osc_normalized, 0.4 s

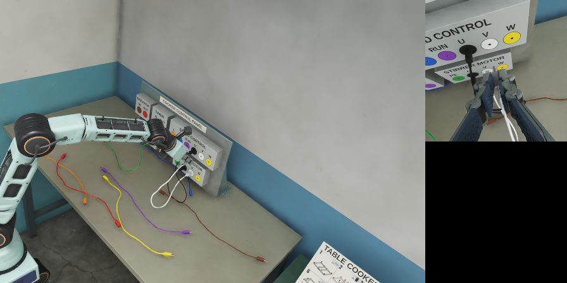R 673 -165 207, 68 0 -73, 0 -100 0, 10. Base. Camera -176 -845 1072, 68 47 -57, 66 -72 20

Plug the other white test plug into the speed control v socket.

[0.155, -0.002, -0.009, 0.000, -0.029, -0.001, 1.00, 0.000, 0.000, 0.000]
